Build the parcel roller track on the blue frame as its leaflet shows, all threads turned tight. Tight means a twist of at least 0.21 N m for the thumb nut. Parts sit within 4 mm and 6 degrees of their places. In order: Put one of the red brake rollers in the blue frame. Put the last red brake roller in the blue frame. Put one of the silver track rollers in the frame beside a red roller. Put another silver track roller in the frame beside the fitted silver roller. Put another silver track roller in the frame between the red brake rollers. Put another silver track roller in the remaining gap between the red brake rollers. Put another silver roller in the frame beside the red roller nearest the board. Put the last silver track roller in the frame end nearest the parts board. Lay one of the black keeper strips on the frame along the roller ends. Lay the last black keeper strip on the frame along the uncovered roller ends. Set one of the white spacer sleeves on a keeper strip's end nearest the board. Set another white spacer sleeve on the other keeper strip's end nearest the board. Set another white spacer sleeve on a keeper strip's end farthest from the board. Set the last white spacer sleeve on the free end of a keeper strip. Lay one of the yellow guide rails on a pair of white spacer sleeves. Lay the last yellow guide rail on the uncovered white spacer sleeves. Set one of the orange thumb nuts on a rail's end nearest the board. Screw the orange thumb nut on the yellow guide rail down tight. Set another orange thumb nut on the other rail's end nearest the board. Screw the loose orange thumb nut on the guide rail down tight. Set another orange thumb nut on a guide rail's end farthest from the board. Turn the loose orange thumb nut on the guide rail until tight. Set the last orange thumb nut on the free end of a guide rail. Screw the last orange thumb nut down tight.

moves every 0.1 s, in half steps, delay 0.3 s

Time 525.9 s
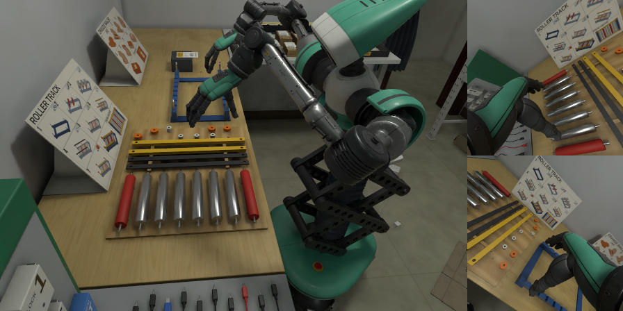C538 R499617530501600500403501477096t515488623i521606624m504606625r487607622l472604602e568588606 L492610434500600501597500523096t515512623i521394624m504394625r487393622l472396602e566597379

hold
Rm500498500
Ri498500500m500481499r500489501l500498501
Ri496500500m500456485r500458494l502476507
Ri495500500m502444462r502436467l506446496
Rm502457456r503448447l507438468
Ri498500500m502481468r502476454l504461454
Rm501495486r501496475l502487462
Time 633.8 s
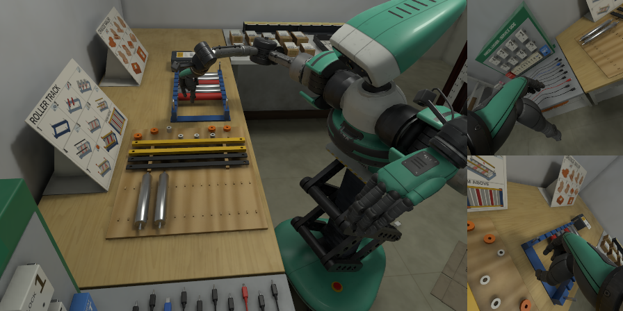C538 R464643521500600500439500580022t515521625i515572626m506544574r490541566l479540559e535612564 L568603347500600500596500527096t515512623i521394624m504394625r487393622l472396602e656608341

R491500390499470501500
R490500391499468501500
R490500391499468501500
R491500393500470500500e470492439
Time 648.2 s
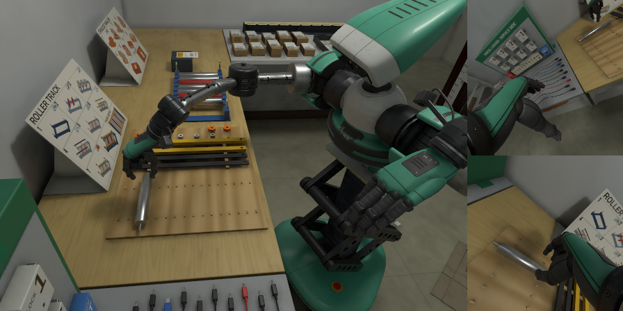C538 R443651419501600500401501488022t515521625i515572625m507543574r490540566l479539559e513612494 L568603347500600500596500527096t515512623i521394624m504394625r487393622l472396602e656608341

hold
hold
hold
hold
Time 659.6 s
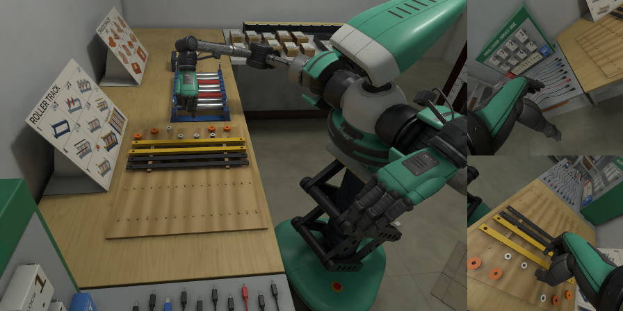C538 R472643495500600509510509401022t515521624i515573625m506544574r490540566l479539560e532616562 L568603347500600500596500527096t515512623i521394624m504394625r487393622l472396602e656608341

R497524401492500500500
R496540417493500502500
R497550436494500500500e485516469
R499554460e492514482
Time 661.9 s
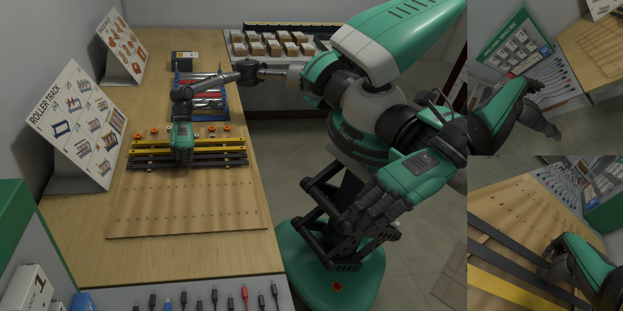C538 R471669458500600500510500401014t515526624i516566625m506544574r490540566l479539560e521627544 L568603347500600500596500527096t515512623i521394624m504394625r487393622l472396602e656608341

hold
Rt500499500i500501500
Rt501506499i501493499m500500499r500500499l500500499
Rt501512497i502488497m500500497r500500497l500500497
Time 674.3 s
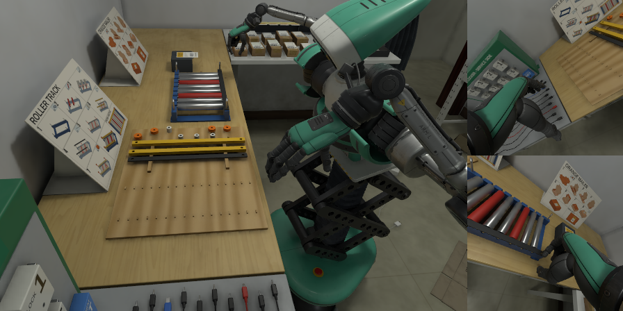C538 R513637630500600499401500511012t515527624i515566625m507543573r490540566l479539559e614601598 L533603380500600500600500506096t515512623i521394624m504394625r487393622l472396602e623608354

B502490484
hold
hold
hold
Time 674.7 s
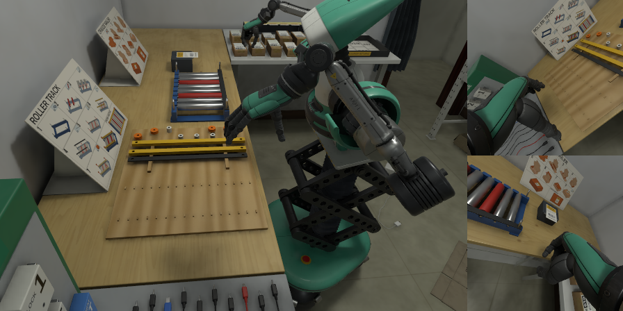C538 R528638654499600498403500524012t515527624i515566625m507543573r490540566l479539559e625601611 L516603404500600499600500493096t515512623i521394624m504394625r487393622l472396602e598608368

hold
hold
hold
hold
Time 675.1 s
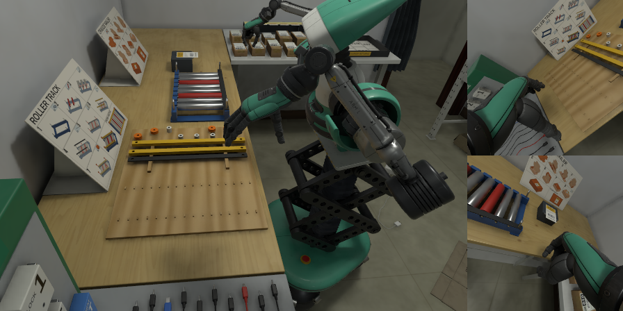C538 R529637653499600499403500524012t515527624i515566625m507543573r490540566l479539559e626601611 L516603402500600500600500493096t515512623i521394624m504394625r487393622l472396602e597608368

hold
hold
R492502485500494500500
R486502465500488500500
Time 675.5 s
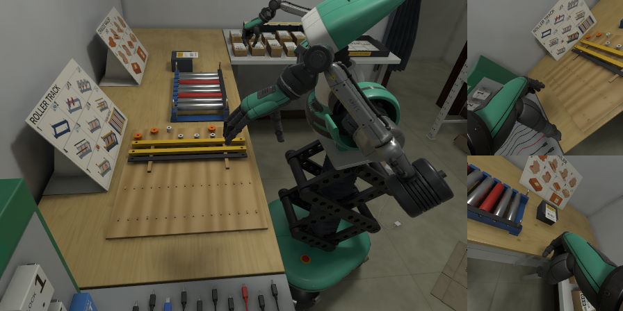C538 R529637653500600499403500524012t515527624i515566625m507543573r490540566l479539559e626601611 L516603403500600500600500493096t515512623i521394624m504394625r487393622l472396602e597608368

R480502448500484500500
R474502434500480500500
R468502420500476500500
R464504410500472500500
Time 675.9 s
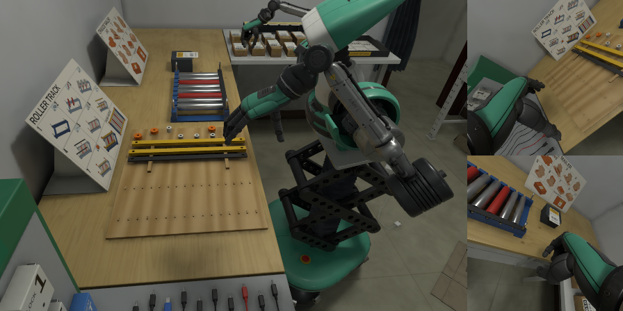C538 R527637648500600499402500518012t515527624i515566625m507543573r490540566l479539559e626601611 L516603403500600500600500493096t515512623i521394624m504394625r487393622l472396602e597608368

R461506405499470499500
R459506401499470499500
R459504401499470501500
R459504401499468501500
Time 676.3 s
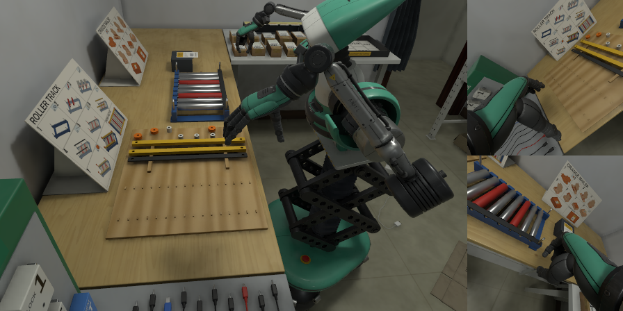C538 R519638631500600500400500500012t515527624i515566625m507543573r490540566l479539559e625602612 L516603403500600500600500493096t515512623i521394624m504394625r487393622l472396602e597608368

R458504399499468499500
R458506399499470499500
R456504401499470501500
R456504401499470501500
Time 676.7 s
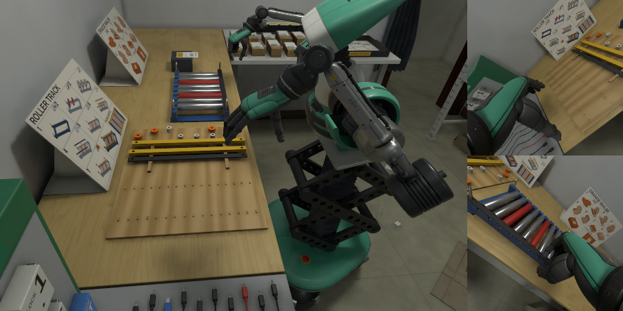C538 R511639609500600500403500476012t515527624i515566625m507543573r490540566l479539559e618602616 L516603403500600500600500493096t515512623i521394624m504394625r487393622l472396602e597608368

R458504402499472501500
R459506401499472501500
R460504399499470501500
R463504399499470499500
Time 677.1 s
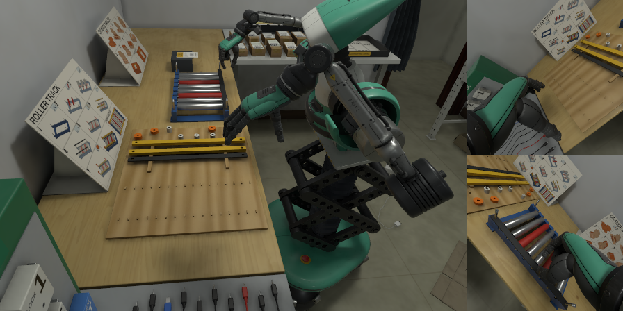C538 R501640587500600500411500455012t515527624i515566625m507543573r490540566l479539559e604603621 L516603403500600500600500493096t515512623i521394624m504394625r487393622l472396602e597608368

R466504399500472500500
R472504396499472501500
R476504395499470501500
R479504394499470501500e402532473
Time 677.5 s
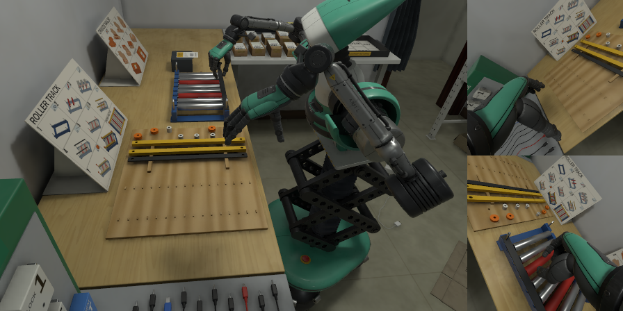C538 R493641566501600500423501436012t515527624i515566625m507543573r490540566l479539559e584608624 L516603403500600500600500493096t515512623i521394624m504394625r487393622l472396602e597608368

R480504393499472501500e403526463
R483502393500472500500e404524456
R486504393500470500500e407524447
R483504393499470501500e412520439
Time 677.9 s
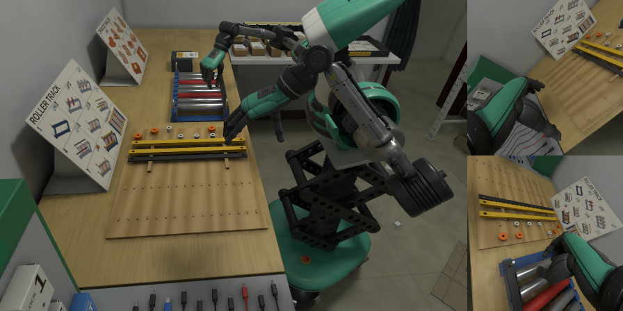C538 R488642543500600500439500421012t515527624i515566625m507543573r490540566l479539559e562616620 L516603403500600500600500493096t515512623i521394624m504394625r487393622l472396602e597608368

R479502394497470500500e419516434
R479504394497472500500
R477506396499472501500
R474504396499470501500
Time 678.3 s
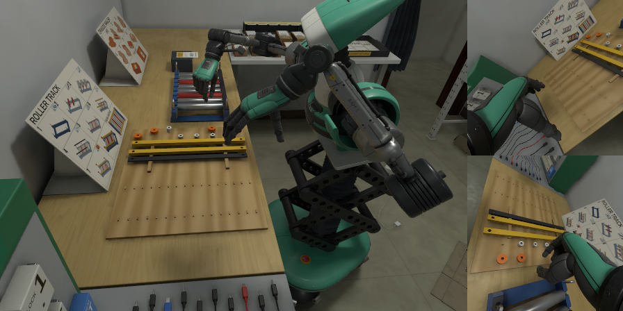C538 R484642520500600500458500409012t515527624i515566625m507543573r490540566l479539559e541621609 L516603403500600500600500493096t515512623i521394624m504394625r487393622l472396602e597608368

R470504398499470501500
R470506398499470501500
R469512399499472501500
R470522403499472501500e467494398
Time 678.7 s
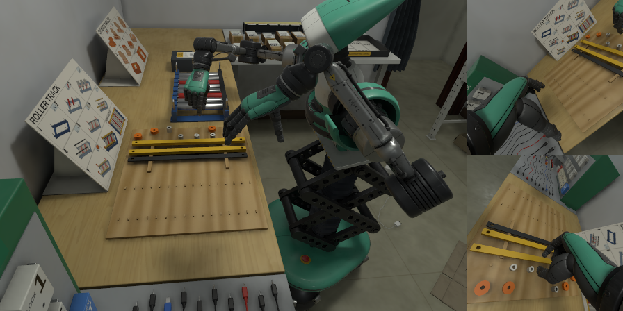C538 R478643497501600500479500402012t515527624i515566625m507543573r490540566l479539559e525623591 L516603403500600500600500493096t515512623i521394624m504394625r487393622l472396602e597608368

R472536416499476501500
R477548434499480501500
R486554457499488501500
R492552476499494501500
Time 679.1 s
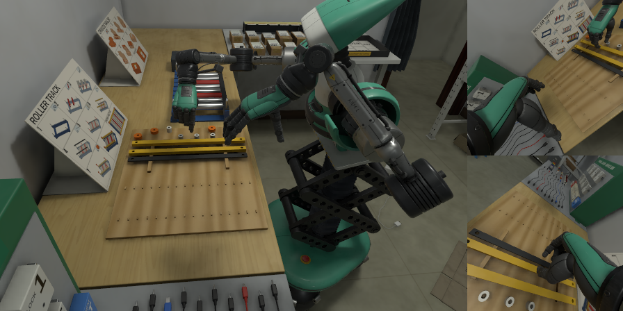C538 R472647476501600500501500400012t515527624i515566625m507543573r490540566l479539559e515623568 L516603403500600500600500493096t515512623i521394624m504394625r487393622l472396602e597608368

R495542490
R497530497499498501500
R500514500
hold
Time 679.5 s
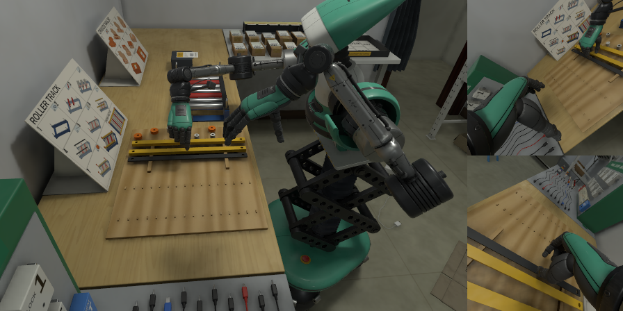C538 R469658467501600500509500400012t515527624i515566625m507543573r490540566l479539559e514626556 L516603403500600500600500493096t515512623i521394624m504394625r487393622l472396602e597608368

hold
hold
hold
hold
hold
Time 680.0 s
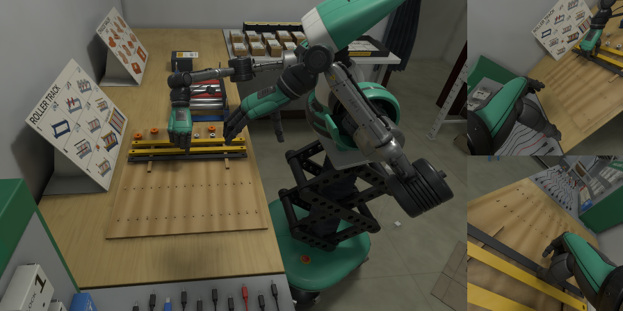C538 R469661467500600500510500401012t515527624i515566625m507543573r490540566l479539559e514628555 L516603403500600500600500493096t515512623i521394624m504394625r487393622l472396602e597608368

R503510494
R507520487
R508528486
R505530489501500501500
R503526494
R501518499
R501508496
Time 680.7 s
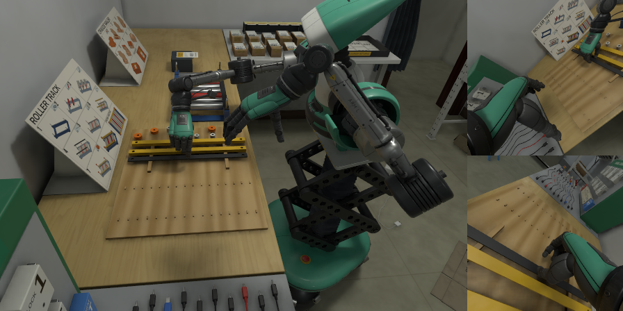C538 R470664465500600500510500401012t515527624i515566625m507543573r490540566l479539559e514630554 L516603403500600500600500493096t515512623i521394624m504394625r487393622l472396602e597608368

R503508491
R503508489
R501508487t501502500
R501508487t501503500
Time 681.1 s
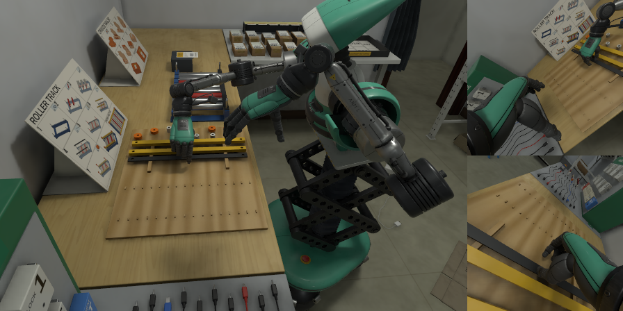C538 R470668464500600500510500401013t515527624i515566625m507543573r490540566l479539559e515632553 L516603403500600500600500493096t515512623i521394624m504394625r487393622l472396602e597608368

R501508487t501504500
Rt501505500
R500506497t501506499
R500496500
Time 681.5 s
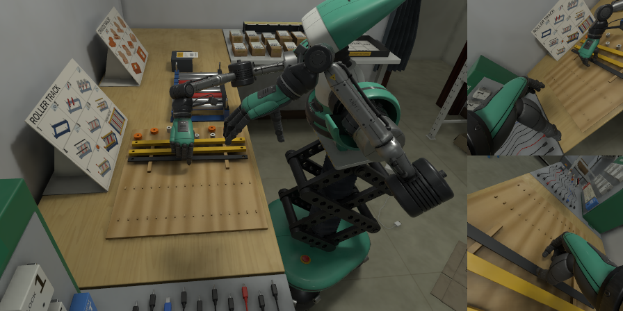C538 R471668461500600501510501401016t514524625i515566625m507543573r490540566l479539559e514631551 L516603403500600500600500493096t515512623i521394624m504394625r487393622l472396602e597608368

R499482504t501503500e499488507
R498476517t500501500e498486517
R498478528t500498500e499492524
R497486527e499498521
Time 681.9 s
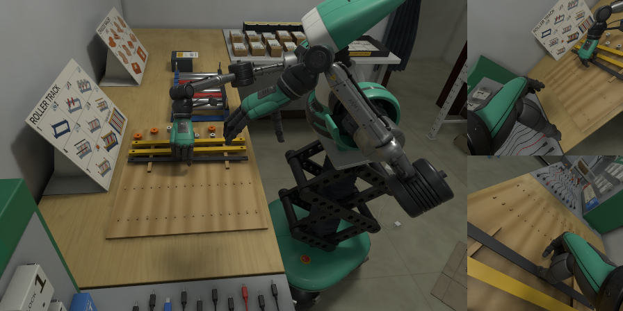C538 R471668460500600501510501401011t515529624i515566625m507543573r490540566l479539559e514631550 L516603403500600500600500493096t515512623i521394624m504394625r487393622l472396602e597608368

R498490520
R499496510
hold
hold
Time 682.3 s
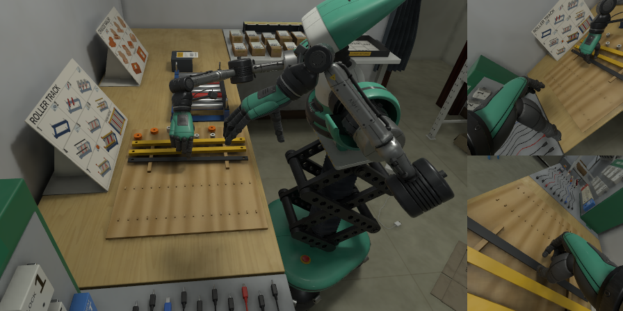C538 R470663465500600500510500401011t515528624i515566625m507543573r490540566l479539559e514629554 L516603403500600500600500493096t515512623i521394624m504394625r487393622l472396602e597608368

hold
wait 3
R501516499500502500500t500499500i500501500
R501532499500506500500
R501536499
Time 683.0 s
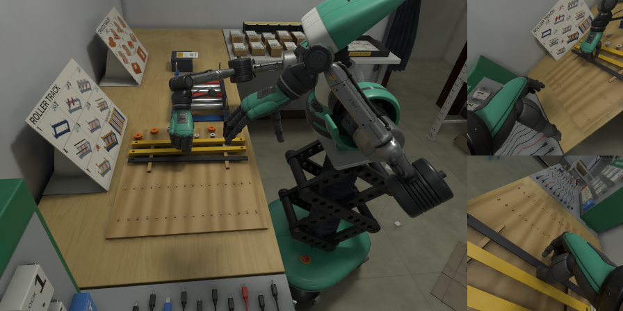C538 R470663466500600500510500401012t515528624i515566625m507543573r490540566l479539559e514629555 L516603403500600500600500493096t515512623i521394624m504394625r487393622l472396602e597608368

R500530500
R500516500
R501506501
hold
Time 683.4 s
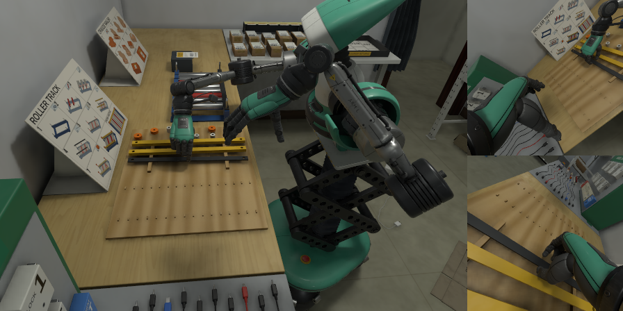C538 R470668466500600500507500400013t515527624i516567625m507543574r490540566l479539559e515632556 L516603403500600500600500493096t515512623i521394624m504394625r487393622l472396602e597608368

hold
Rt500502500i500499500
Rt500504500i500497500
hold
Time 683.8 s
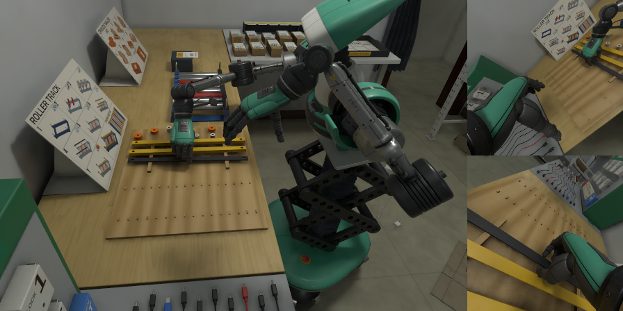C538 R470671466500600500508500400013t515527624i516567625m507543574r490540566l479539559e515633556 L516603403500600500600500493096t515512623i521394624m504394625r487393622l472396602e597608368

Rt500503500i500497500
Rt500503500i500497500
Ri500496500
Rt500501500i500499500
Rt501506498i501494498m500500499r500501499l500501499
Rt501512496i502489496m500500497r500500497l501500497
Rt501513496i502488496l501501497
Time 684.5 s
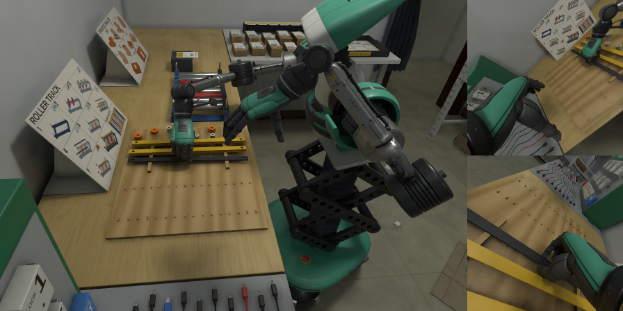C538 R470671466500600500508500400008t515531624i515563626m507543574r490540566l479539559e515633556 L516603403500600500600500493096t515512623i521394624m504394625r487393622l472396602e597608368

R500496500t501513496i502488496m500500497r500500497
R500480500i501488496m500500497r500500497l501501498
R500460500m500500497l500500498
R500440500m500500497r500500497l500500498
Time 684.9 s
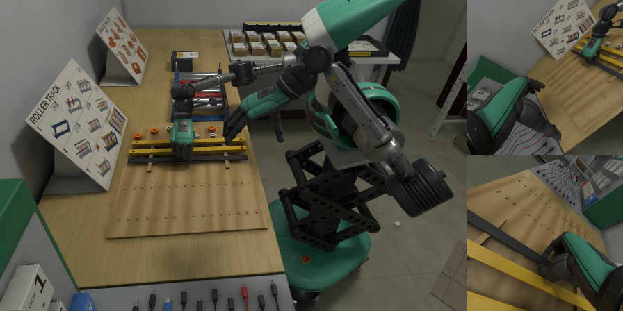C538 R470671466500600500508500400006t515532624i516562625m507543571r490540563l479539556e515633556 L516603403500600500600500493096t515512623i521394624m504394625r487393622l472396602e597608368

R500424503500502500500e492462500
R498410514499506499500m500500497r500501497l500501498e493454510
R494404530499510499500
R487416557500520500500
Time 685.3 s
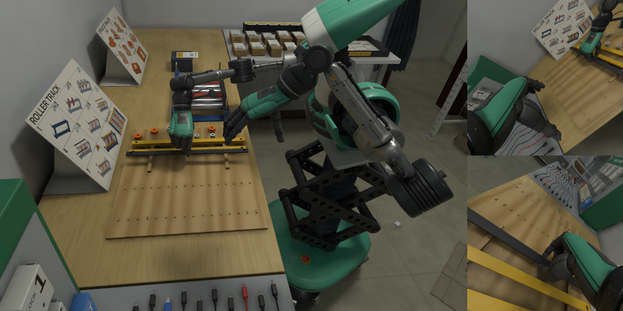C538 R470661466500600500507500400006t515532624i515562625m507544567r490540560l479540554e514630556 L516603403500600500600500493096t515512623i521394624m504394625r487393622l472396602e597608368

R481440581501530499500m500501498r500501498l500501498
R476464595500536500500
R477486600500538500500e522496584
R477496600501538499500m500501499r499501499e526496580
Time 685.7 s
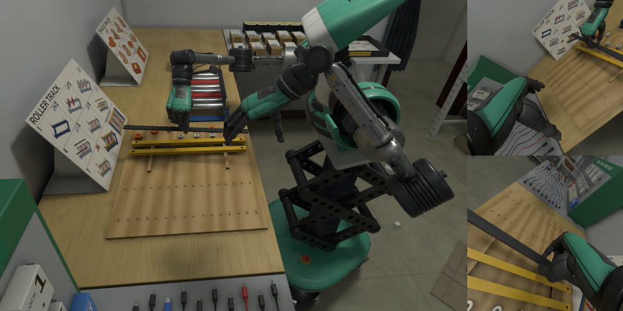C538 R468643475500600500495500400006t515532624i515562625m507544565r490541558l479541552e514621561 L516603403500600500600500493096t515512623i521394624m504394625r487393622l472396602e597608368

R477498600501538499500e530498576
R477500600500538500500e533500570
R476500601500538500500e536500564
R477498603501536499500e537498557
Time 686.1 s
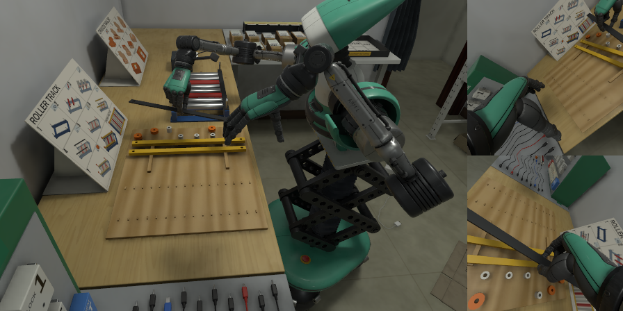C538 R463640496500600500467500406007t515532624i515562625m507545563r490542556l478542551e518620579 L516603403500600500600500493096t515512623i521394624m504394625r487393622l472396602e597608368

R479500601501536499500e535496553
R477500600503538500500e537494548
R477500600503538500500e537494543
R477496600500538500500e535494539
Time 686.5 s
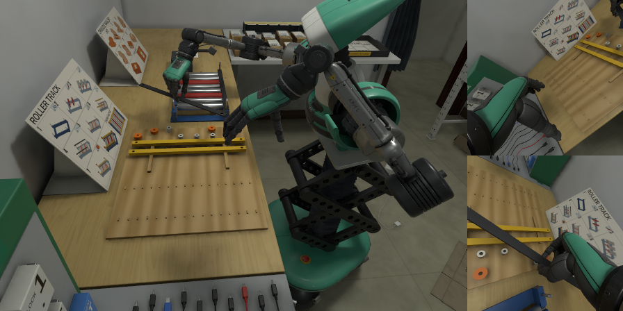C538 R458640518500600499442500418007t515532624i515562625m507545563r490542556l478542551e526620593 L516603403500600500600500493096t515512623i521394624m504394625r487393622l472396602e597608368

R477500600500538500500e534496534
R476500601501538501500e532496530
R477498600500538500500e530496526
R479500598501538499500e526494522
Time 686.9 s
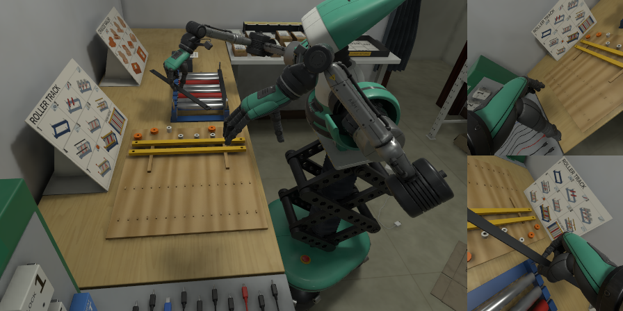C538 R453640540500600499421500439007t515532624i515562625m507545563r490542556l478542551e534619603 L516603403500600500600500493096t515512623i521394624m504394625r487393622l472396602e597608368

R479500598503538500500
R477504594501536501500
R480508585500532500500
R485514571501526499500
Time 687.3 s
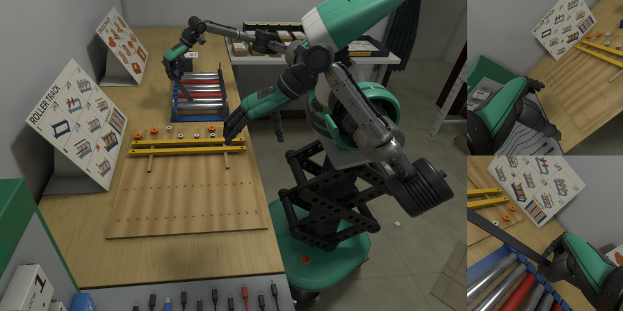C538 R448640561500600500407500464007t515532624i515562625m507545563r490542556l478542551e540618609 L516603403500600500600500493096t515512623i521394624m504394625r487393622l472396602e597608368

R489518555501522499500
R493522537501514501500
R496522518501506501500
R500514506
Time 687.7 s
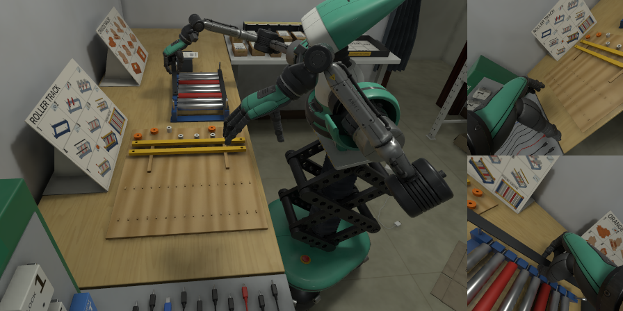C538 R444642579501600500401501485007t515532624i515562625m507545563r490542556l478542551e543618611 L516603403500600500600500493096t515512623i521394624m504394625r487393622l472396602e597608368

hold
hold
R500498500
hold
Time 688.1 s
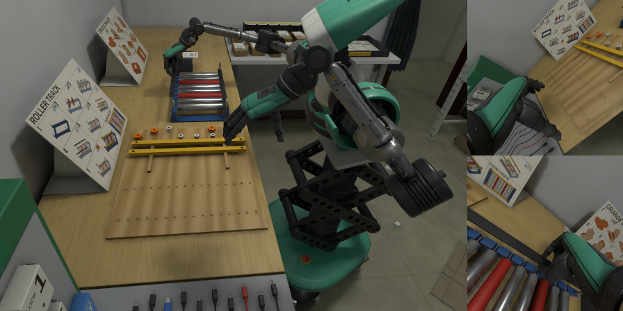C538 R443646582500600500401500490007t515532624i515562625m507545563r490542556l478542551e545619612 L516603403500600500600500493096t515512623i521394624m504394625r487393622l472396602e597608368

hold
hold
R503508500
R504518501
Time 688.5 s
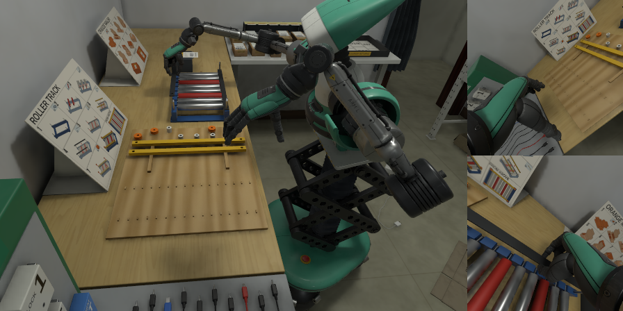C538 R443646582500600500401500490007t515532624i515562625m507545563r490542556l478542551e545619612 L516603403500600500600500493096t515512623i521394624m504394625r487393622l472396602e597608368

R503520503
R501514501
R500510500
R500508500
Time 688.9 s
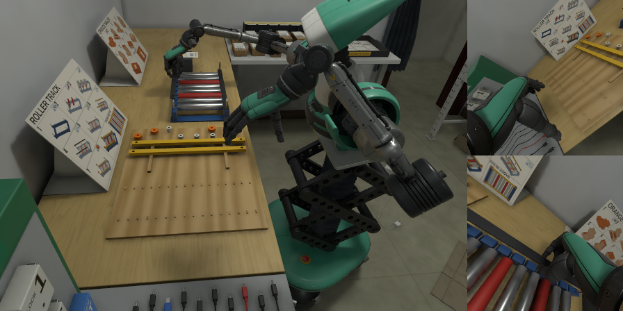C538 R443649583500600500401500490007t515532624i515562625m507545563r490542556l478542551e545619612 L516603403500600500600500493096t515512623i521394624m504394625r487393622l472396602e597608368

R500510500
R500508500
R501504501
hold
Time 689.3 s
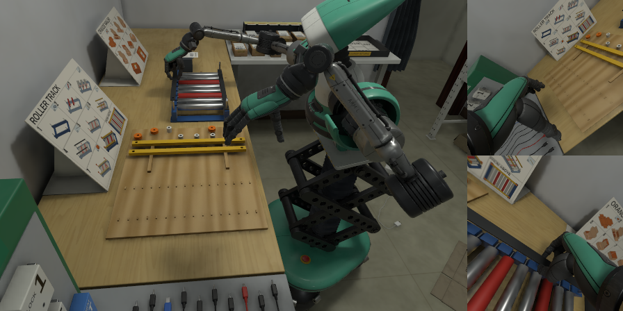C538 R443651583500600500401500490007t515532624i515562625m507545563r490542556l478542551e546620612 L516603403500600500600500493096t515512623i521394624m504394625r487393622l472396602e597608368

hold
hold
hold
R500504500
